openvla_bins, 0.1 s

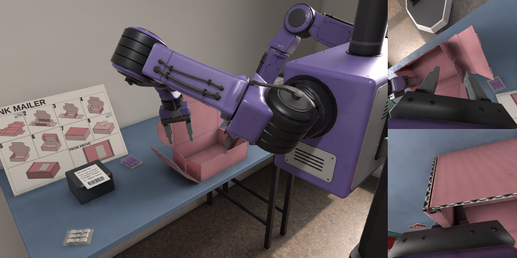R 144 63 1237, -28 62 73, -77 31 -56, 13. L -44 30 1023, 17 85 50, -98 15 9, 60. Base. Camera 650, -3 -89 -46

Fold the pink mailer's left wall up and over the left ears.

128 128 128 128 128 128 11 123 127 126 127 105 109 162 128 128 128
